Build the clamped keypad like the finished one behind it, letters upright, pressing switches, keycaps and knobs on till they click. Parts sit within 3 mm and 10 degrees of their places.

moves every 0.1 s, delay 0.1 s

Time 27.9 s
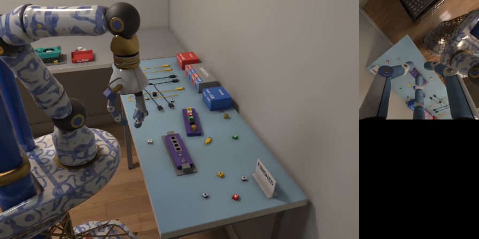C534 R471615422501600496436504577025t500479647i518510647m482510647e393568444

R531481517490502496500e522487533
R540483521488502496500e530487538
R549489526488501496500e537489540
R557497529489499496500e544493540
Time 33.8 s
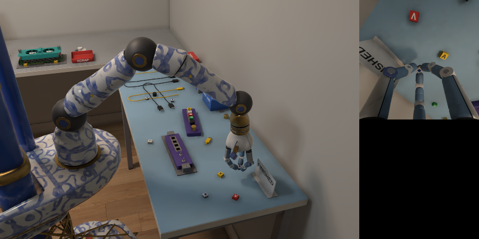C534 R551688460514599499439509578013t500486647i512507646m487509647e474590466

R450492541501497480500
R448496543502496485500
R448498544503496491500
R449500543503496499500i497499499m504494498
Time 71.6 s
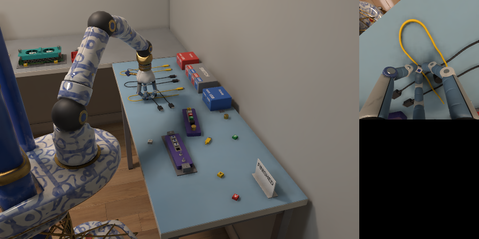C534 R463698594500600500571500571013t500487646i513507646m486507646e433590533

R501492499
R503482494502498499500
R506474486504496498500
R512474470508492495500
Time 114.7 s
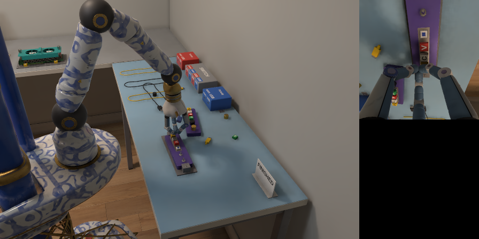C534 R500687508510599504406508533007t500486645i509505644m491505644e442567482

R555493508513515477500
R562497509511516483500
R564499510508516493500t500499500e532516515
R566500511503517505500
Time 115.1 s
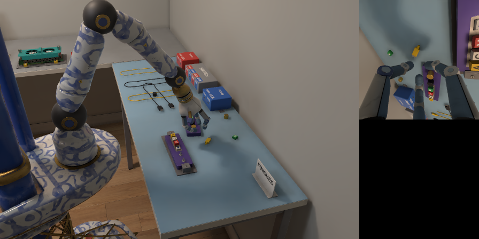C534 R524684512538592513420525554028t500478647i519511647m481511647e444568482

R565501510500516516500
R557502509497514521500
R548504507495512522500
R536506506495509518500
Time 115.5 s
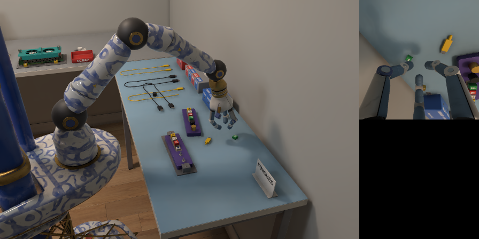C534 R549685515517598505430508571029t500478647i519511647m481511647e465583490

R525510504497506513500
R514510502498504508500
R506507501
R502503500
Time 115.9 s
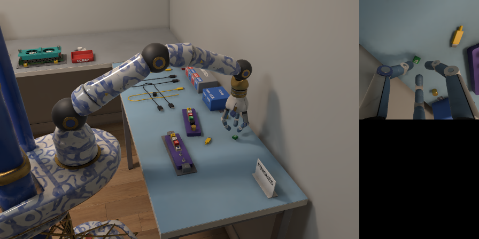C534 R558688517499600500435500576029t500477647i519511647m481511647e482605495

hold
R500500500
hold
hold
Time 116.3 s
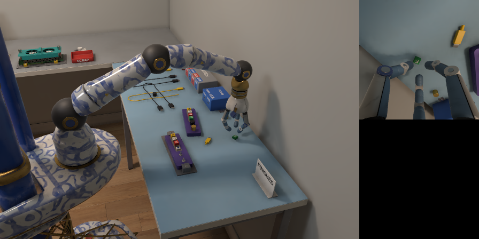C534 R558689517500600500435500576029t500477647i519511647m481511647e482606495

hold
R501505499500497500500
R502511497500495500500
R503515497500495500500
R502517497500496500500
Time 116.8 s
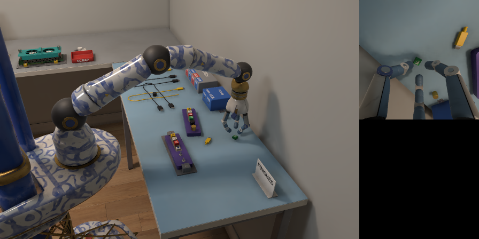C534 R558691516500600500433500574029t500477647i519511647m481511647e483607495

R501515499
R500511500
R500508500
R500505500
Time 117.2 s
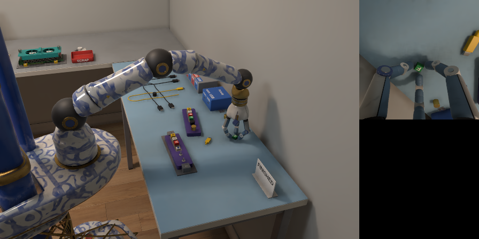C534 R559697515500600500430500571029t500477647i519511647m481511647e484610495

hold
hold
Rm499500500
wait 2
R500500499t500505500i496498500m504497500
hold
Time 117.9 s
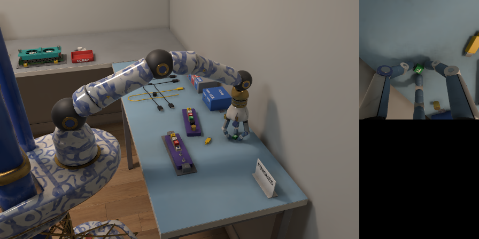C534 R559698515500600500430500571029t500478647i519511647m481511647e485610495

R501499499t500505500i496497500m505497500
Rt500505500i495497500m505497500
R500500500t500505500i495497500m505498500
Rt500501500i498499499m503499499
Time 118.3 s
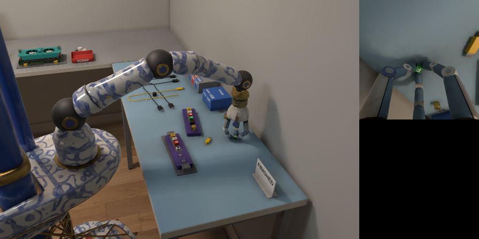C534 R559698515500600500430500571018t500484647i516509647m485508647e485610494

Rt500504497i493496496m507496496
hold
R500500500i494497497m506497497
R500499500
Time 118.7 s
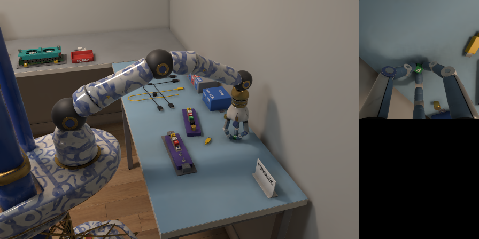C534 R559698515500600500430500571017t500484646i515508647m486507647e485610494

R500497500
R499493500500500499500t500503499
R496482498501501497500
R492473496502502495500
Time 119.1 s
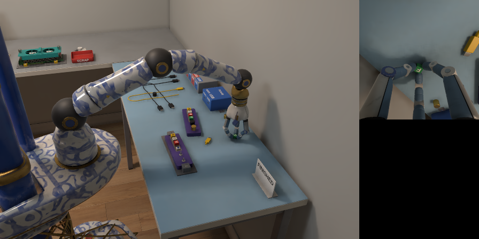C534 R559696515501600500430501571017t500484646i515508647m486507647e484609494

R481473492504504489500
R470480488506507483500
R460485483507509480500
R451490479508511480500
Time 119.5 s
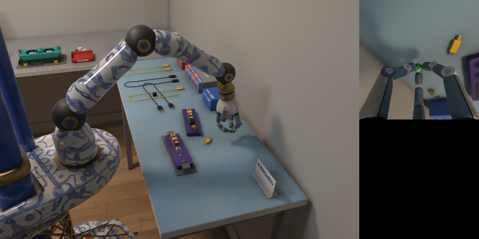C534 R550686511521598506437509577017t500484646i515508647m486507647e471589490

R445495477508512483500
R441498475507513491500
R442500474504513502500
R445501475501513513500
